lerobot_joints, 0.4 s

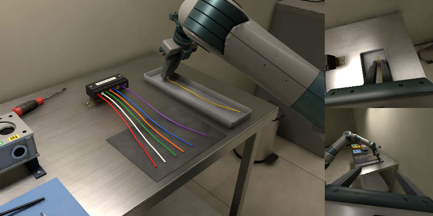R joints 81 44 -26 99 -62 80 -8, 578 -169 308, 18 93 -32, 97 -23 -12, 128. L joints -41 136 34 97 -78 54 51, 707 404 30, 42 8 -91, 19 -98 0, 16. Torso joints 466. Base. Camera -176 893 542, 74 -40 -55, -46 -89 3
{"right_j1.pos": 80.8, "right_j2.pos": 44.3, "right_j3.pos": -26.3, "right_j4.pos": 98.6, "right_j5.pos": -62.1, "right_j6.pos": 79.7, "right_j7.pos": -7.9, "right_grip.pos": 100, "left_j1.pos": -41.1, "left_j2.pos": 135.8, "left_j3.pos": 34.2, "left_j4.pos": 96.7, "left_j5.pos": -78.1, "left_j6.pos": 54.3, "left_j7.pos": 50.7, "left_grip.pos": 12, "t1.pos": 466.0, "forward.pos": 0.0, "left.pos": 0.0, "turn_left.pos": 0.0}

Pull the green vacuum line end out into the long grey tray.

{"right_j1.pos": 80.7, "right_j2.pos": 44.4, "right_j3.pos": -26.3, "right_j4.pos": 98.7, "right_j5.pos": -62.1, "right_j6.pos": 79.6, "right_j7.pos": -7.9, "right_grip.pos": 100, "left_j1.pos": -38.1, "left_j2.pos": 136.2, "left_j3.pos": 37.0, "left_j4.pos": 93.4, "left_j5.pos": -73.8, "left_j6.pos": 60.0, "left_j7.pos": 46.5, "left_grip.pos": 5, "t1.pos": 466.7, "forward.pos": 0.2, "left.pos": 0.0, "turn_left.pos": 0.0}
